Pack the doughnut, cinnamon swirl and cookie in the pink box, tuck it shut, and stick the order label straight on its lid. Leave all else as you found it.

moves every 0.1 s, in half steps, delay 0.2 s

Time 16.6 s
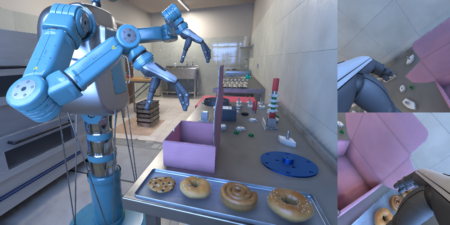C515 R498536404500600500600500495096t515488623i521606624m504606625e419524374 L530502486500600500400500505096t515512623i521394624m504394625e502464560

hold
B497497498
B489489493
B478479485
B468470479
B462463474
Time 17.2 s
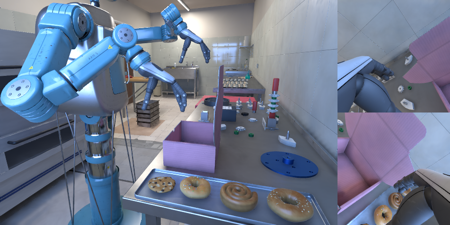C515 R492536398500600500600500493096t515488623i521606624m504606625e412524369 L526502480500600500400500507096t515512623i521394624m504394625e499464554

B458460472
B457460472
B460463474
B467468477
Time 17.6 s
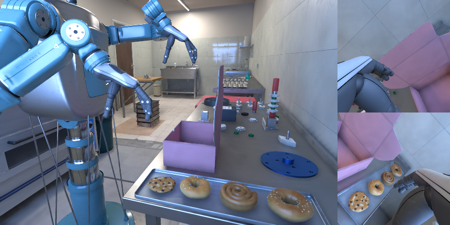C515 R465536376500600500599500485096t515488623i521606624m504606625e383524354 L506502454500600500401500515096t515512623i521394624m504394625e485464531

B476476483
B486487490
hold
hold
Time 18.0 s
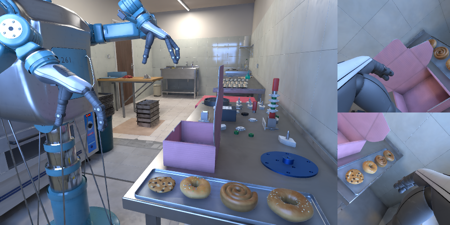C515 R447536362500600500598500479096t515488623i521606624m504606625e364524346 L491502438500600500402500521096t515512623i521394624m504394625e475464517

hold
hold
hold
hold
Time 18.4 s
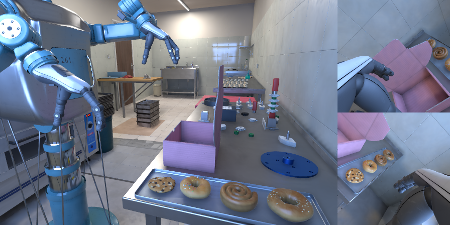C515 R448536363500600500598500479096t515488623i521606624m504606625e364524346 L492502440500600500402500521096t515512623i521394624m504394625e476464517

hold
hold
hold
E500494
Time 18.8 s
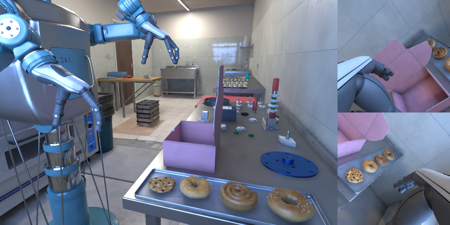C515 R448536363500600500598500479096t515488623i521606624m504606625e364524346 L492502439500600500402500521096t515512623i521394624m504394625e476464517

E502473
E505441
E509411
E510394
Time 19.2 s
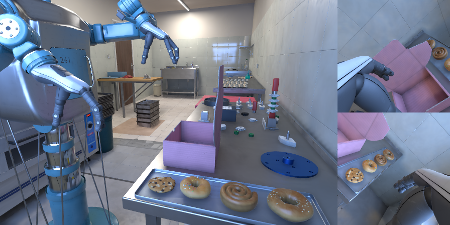C515 R447536363500600500598500479096t515488623i521606624m504606625e364524346 L492502439500600500402500521096t515512623i521394624m504394625e476464517

E510396
E507419
hold
hold
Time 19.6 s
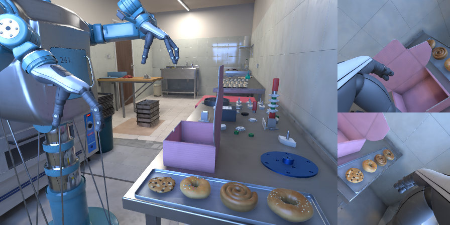C515 R447536363500600500598500479096t515488623i521606624m504606625e364524346 L492502439500600500402500521096t515512623i521394624m504394625e476464517

hold
hold
hold
hold
hold
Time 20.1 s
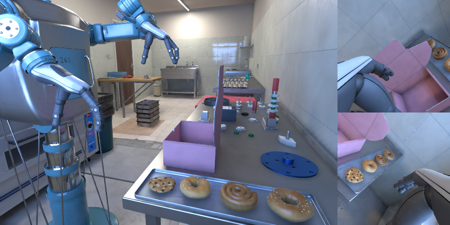C515 R447536363500600500598500479096t515488623i521606624m504606625e364524346 L492502439500600500402500521096t515512623i521394624m504394625e476464517

Ri500501500
Rt500495498i500507497m500503498
Rt499487494i500515492m500511494
Rt498481488i500521485m500516489
Rt499481486i500519485m500517488
Rt500487489i500512489m500512490
Ri500506494m500509493
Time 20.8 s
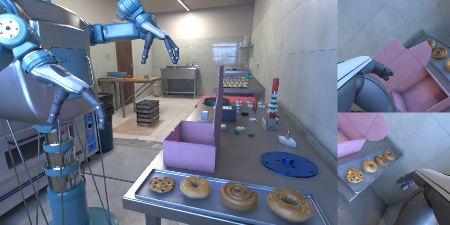C515 R447536363500600500598500479096t514470613i521624613m504621615e364524346 L492502439500600500402500521096t515512623i521394624m504394625e476464517

Rt501498497
Rt500499499
Rt501500499 Lt502499500i500499499
Lt527482502i501494497m500494499
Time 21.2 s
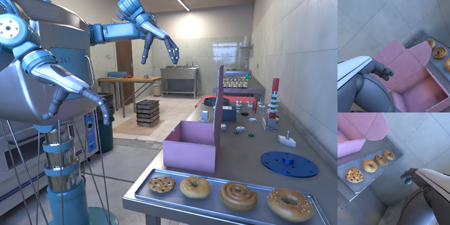C515 R447536363500600500598500479096t515464607i521630607m504630609e364524346 L492502439500600500402500521096t515512623i521394624m504394625e476464517

Lt554452492i503477488m500480496
Lt557424473i504470481m500466487
Lt526411455i504473480m500466484
Lt490426458m500477485
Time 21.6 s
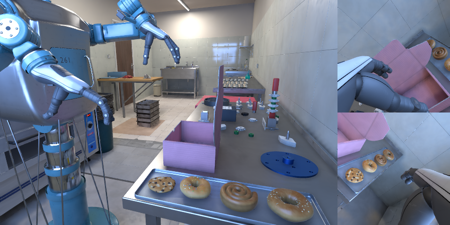C515 R447536363500600500598500479096t516464606i521630607m504630609e364524346 L492502439500600500402500521082t568471617i524374614m504374621e476464517

Lt478456474
Lt482482490i501496495m500493492
Lt490495499i501497496
R509498501500498500500t500504504i500495504m500495504 L508498506496498499500t495498499
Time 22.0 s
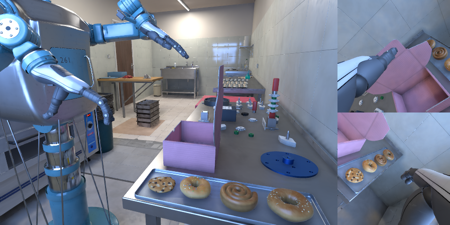C515 R447536363500600500598500479096t516464606i521630607m504630609e364524346 L492502439500600500402500521029t560399575i526359600m504350606e476464517

R527494506500492500500t500510509i500489509m500490509 L530496521483494499500
R550488511500486500500t500511509i500488510m500488510 L556492540468490500500i500499499
R568484515500480500500t500510507i500488509m500488509 L578490556456488500500
R577480516500478500500t500507504i500487508m500487508 L589488563447486499500
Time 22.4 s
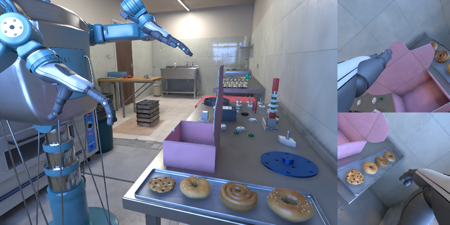C515 R453535364500600500599500484096t515472613i521621615m504622616e370523345 L498501443500599488401502517029t555396574i527357597m504347602e475467525

R581480515500478500500t500505503i500493504m500494503 L591490564445484500500
R581480515499478498500t500504502i500494503m500494503 L591490562447484499500t500499500e463540591
R582482517501476497500t500504503i500497502 L591490562446484497500e460536577
R582482517501476497500t500506504 L591490562446484497500e462536563
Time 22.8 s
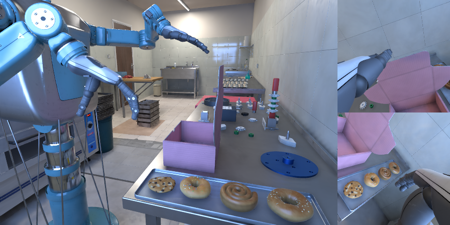C515 R469531367500600499600500501096t516480618i521610622m504611623e389521344 L517498454504588453400507504030t555396574i527356597m504347602e469476547

R582480517501478497500t500503500i500494502m500497501 L591490562446484497500e465536548
R579480515500478500500t500499499i500499500m500499500 L590492560447484499500t501500500e473534532
R581480515500476500500t500502501 L589492558445484500500e478530522
R581482515499476498500m500501500 L589494558445484500500
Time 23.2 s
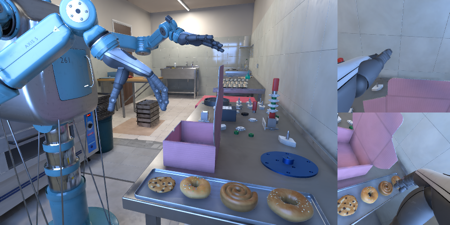C515 R486527371500600500598500517096t516484621i521605624m504607624e405517347 L536495466512564424401507491029t556396574i527356597m504347602e462483557

R582480517499478498500 L589492558446484497500
R579480515499478498500 L589492557446484497500t498500500
R581480515501478497500 L588492555446484497500
R577482514501478497500 L586492553449484498500t499500500e514552447
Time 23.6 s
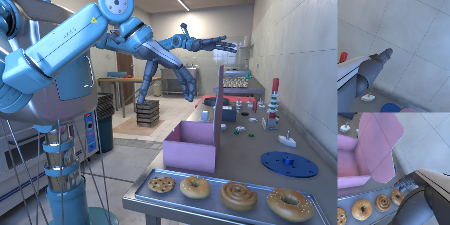C515 R503523374500600500594500534096t515486622i521608623m504608624e421510353 L555492478521530407402501478030t557396574i527356597m504347602e461488557

R566486514500482500500 L575494547456484500500e515564432
R547490509500486500500 L554502535466488501500e512550437
R523494505 L527500516483494499500t499499500e509522463
R506498500 Le504506488
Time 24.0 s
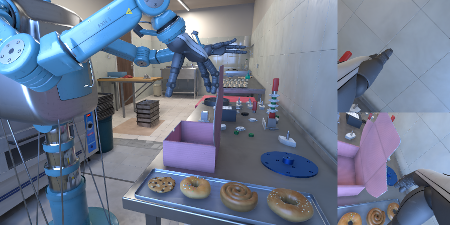C515 R517520377500600500588500547096t515486622i521608623m504608624e432501359 L571490488531500405405493469030t556397574i527356597m504347602e463499545

L499498498t501500500
hold
hold
Lt501501500
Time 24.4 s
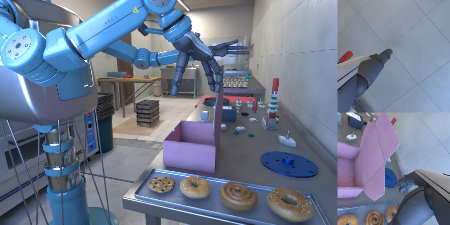C515 R518520377500600500588500547096t515486622i521608623m504608624e433500360 L572490488532498405405493469029t556396574i527356597m504347602e464499543

L499502498
R500508500e501512502 L500508500t499500500e501514497
R502522499e503526501 L502522499e501530496
R502534499e504538499 L502534499e501544497
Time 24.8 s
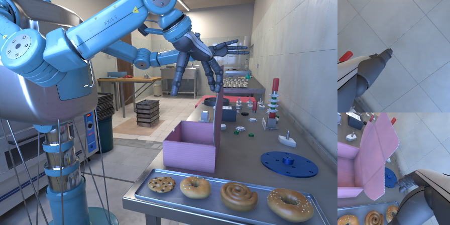C515 R518520377500600500588499547096t515486622i521608623m504608624e433501360 L572490488532498405405493469030t557397574i527356597m504347602e464500543

R502540499e503546497 L502540499e501554497
R500550500e503552495 L500548500e501560496
R500556500e501554496 L500556500e500562494
R500546500e503550495 L502548499e502554499
